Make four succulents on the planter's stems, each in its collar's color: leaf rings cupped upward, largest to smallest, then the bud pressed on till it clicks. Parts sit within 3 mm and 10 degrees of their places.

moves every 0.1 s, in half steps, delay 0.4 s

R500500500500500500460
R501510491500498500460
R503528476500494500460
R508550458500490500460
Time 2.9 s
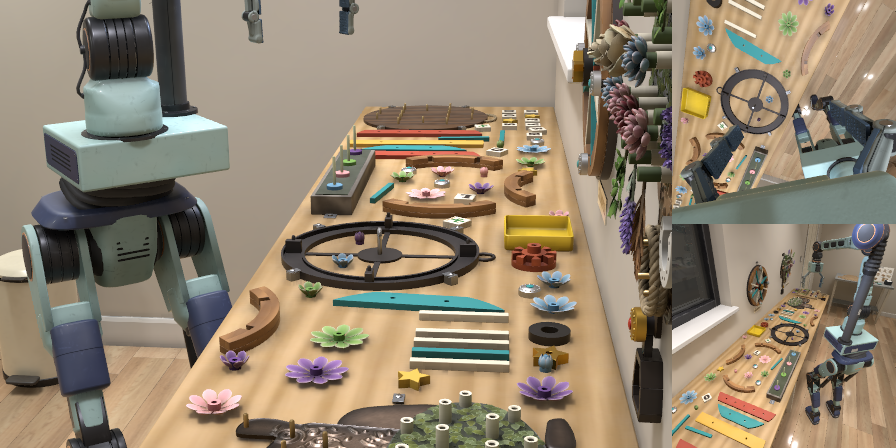C516 R490540645501600500413501451138e418459695

R510566443500486500468
R512574436500484500500
R513578435500484500500
R512578432498484499500
R512576432498484499500
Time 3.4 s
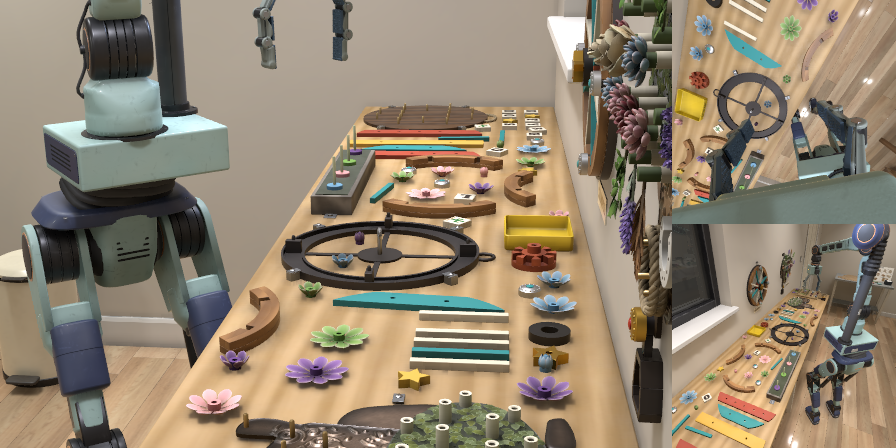C516 R491549636500600500417500445093e421461686

R512578432498482499500
R514578433498482499500
R513578435498484499500
R511576434498484499500
R512578432498482499500
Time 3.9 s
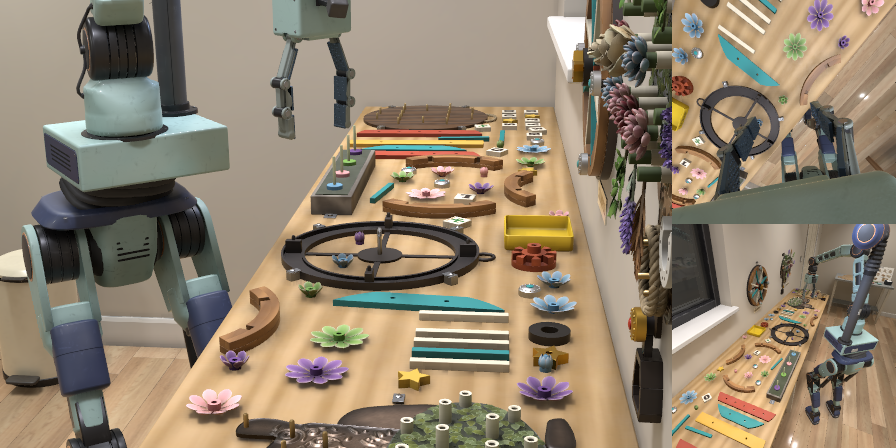C516 R494571618500600501426500432090e428470667

R514578433498484499500
R513578435498484499500
R513582435498484499500e517568440
R510584443498486499500
R508588450498490499500
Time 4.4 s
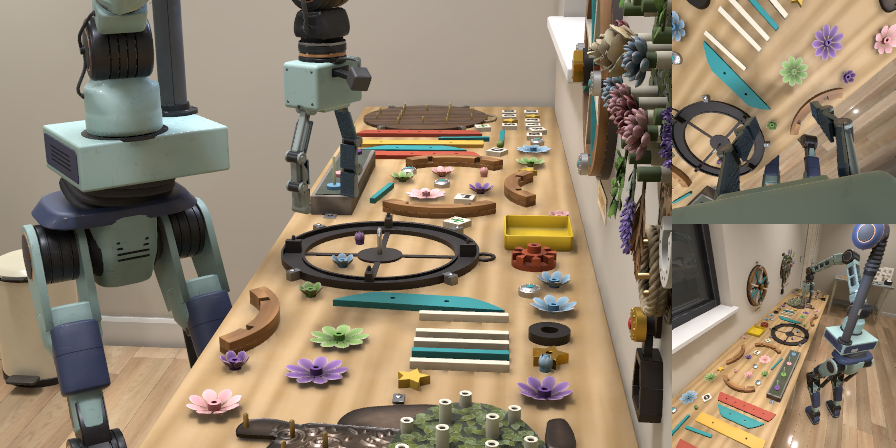C516 R498592600499600501438500422090e435484649

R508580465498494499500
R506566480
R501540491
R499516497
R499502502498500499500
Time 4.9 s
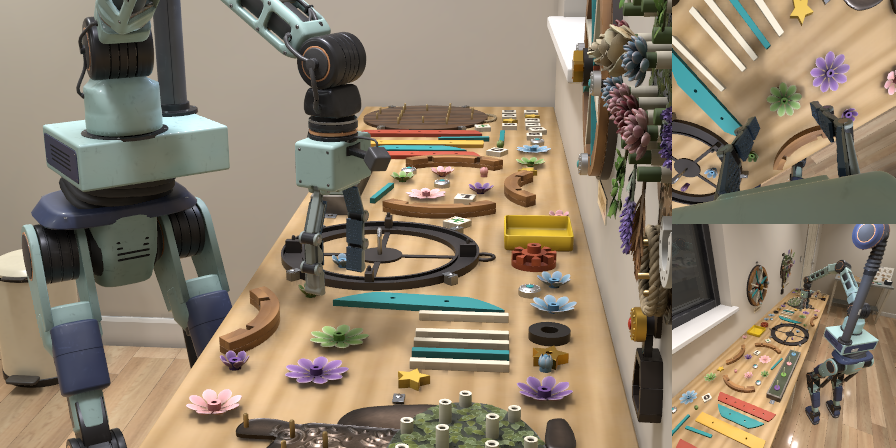C516 R500615586499600501447501415090e441502635

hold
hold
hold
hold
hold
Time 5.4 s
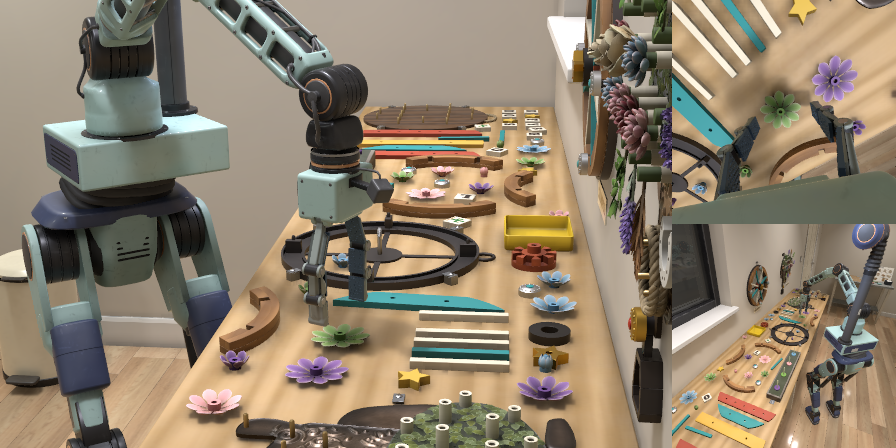C516 R500620585500600500447500415090e442505634

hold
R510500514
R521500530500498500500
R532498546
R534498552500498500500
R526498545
